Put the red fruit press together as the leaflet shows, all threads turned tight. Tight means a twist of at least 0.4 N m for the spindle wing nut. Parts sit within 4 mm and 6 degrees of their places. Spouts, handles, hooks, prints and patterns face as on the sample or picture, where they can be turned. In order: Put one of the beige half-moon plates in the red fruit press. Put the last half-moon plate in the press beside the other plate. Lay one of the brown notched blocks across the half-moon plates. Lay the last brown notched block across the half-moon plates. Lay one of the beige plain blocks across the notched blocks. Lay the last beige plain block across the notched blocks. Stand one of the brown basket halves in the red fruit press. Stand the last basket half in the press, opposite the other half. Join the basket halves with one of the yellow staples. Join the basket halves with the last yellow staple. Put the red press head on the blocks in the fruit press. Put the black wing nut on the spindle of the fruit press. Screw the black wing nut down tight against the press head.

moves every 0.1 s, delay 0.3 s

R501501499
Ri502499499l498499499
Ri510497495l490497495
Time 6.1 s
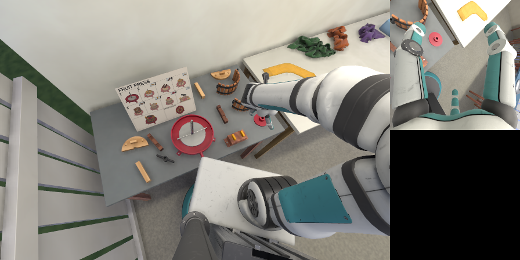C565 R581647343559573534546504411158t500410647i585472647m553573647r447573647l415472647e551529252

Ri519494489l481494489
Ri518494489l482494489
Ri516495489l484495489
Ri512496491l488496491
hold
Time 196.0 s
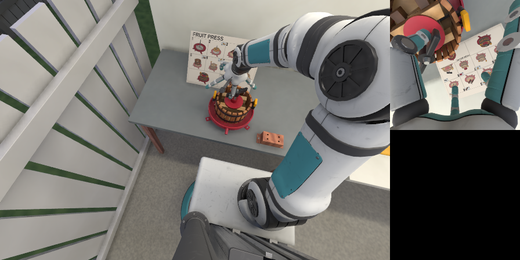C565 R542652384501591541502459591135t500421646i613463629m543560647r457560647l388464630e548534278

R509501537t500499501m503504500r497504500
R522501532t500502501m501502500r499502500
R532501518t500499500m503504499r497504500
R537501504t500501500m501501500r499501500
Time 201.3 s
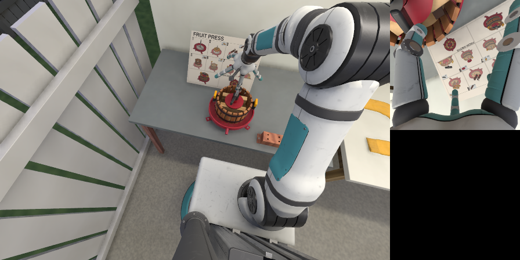C565 R555657403501591541507459591158t500412647i613463629m553572647r447573647l388464630e553542295

R495496500
R493490501
R494479500t500499500
R496470498
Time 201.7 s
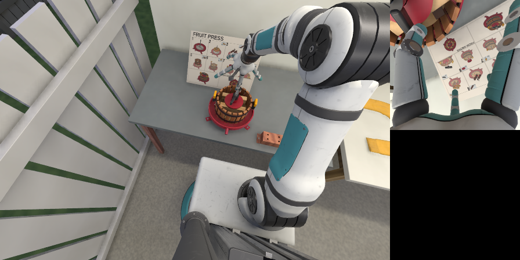C565 R555657403501591541506459591158t500412647i613463629m553572647r447573647l388464630e552542295

R499465495
R500465490
R500465484
R500466479
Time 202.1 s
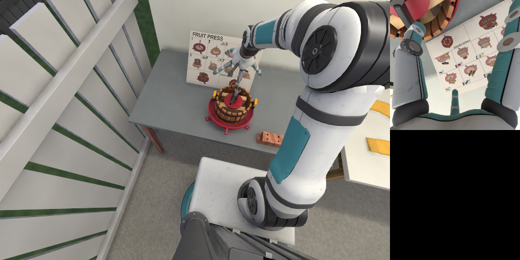C565 R552649404501591541503459591158t500410647i613463629m553572647r447573647l388464630e551539291

R500466476
R500468477
R500473481
R501481486
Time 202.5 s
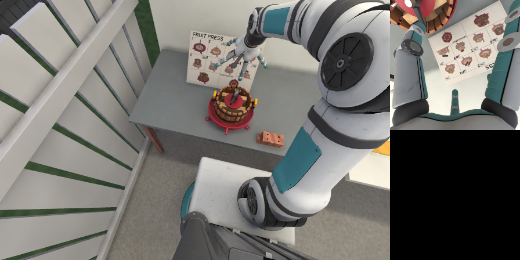C565 R551633398501591541502459591158t500410647i613463629m553572647r447573647l388464630e551534279

R501490492
hold
hold
hold
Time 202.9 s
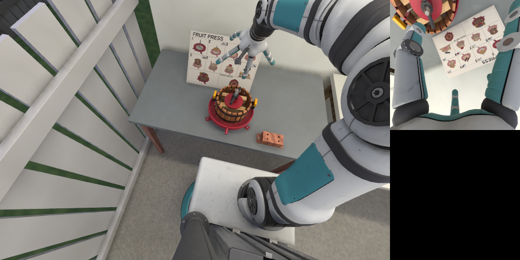C565 R551621390501591541502459591158t500410647i613463629m553572647r447573647l388464630e551531268

hold
hold
hold
hold
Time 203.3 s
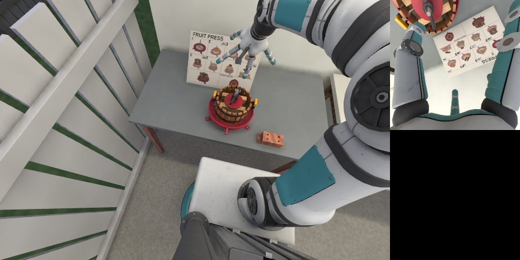C565 R551620389501591541502459591158t500410647i613463629m553572647r447573647l388464630e551531267

hold
hold
hold
hold
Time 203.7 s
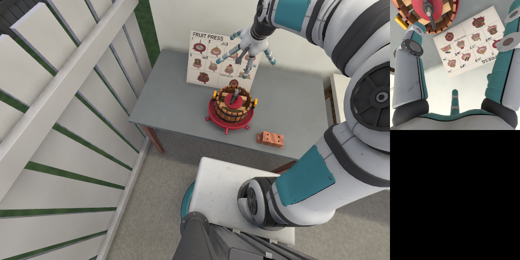C565 R551620389501591541502459591158t500410647i613463629m553572647r447573647l388464630e551531267

hold
hold
hold
hold
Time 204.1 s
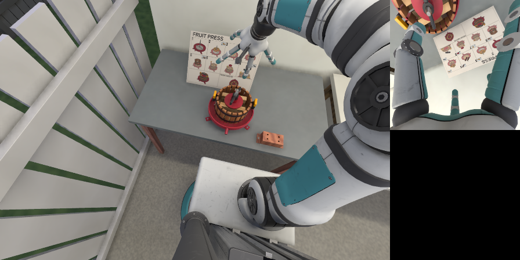C565 R551620389501591541502459591158t500410647i613463629m553572647r447573647l388464630e551531267

done
